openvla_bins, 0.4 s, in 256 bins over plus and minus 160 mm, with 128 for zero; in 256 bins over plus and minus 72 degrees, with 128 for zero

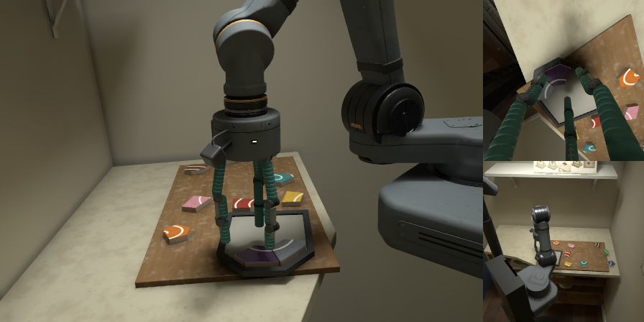R 16 115 664, 5 94 33, -98 10 -15, 70. Base. Camera 1243, -8 -94 -33

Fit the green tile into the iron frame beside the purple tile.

115 85 193 134 76 123 148 128 128 128
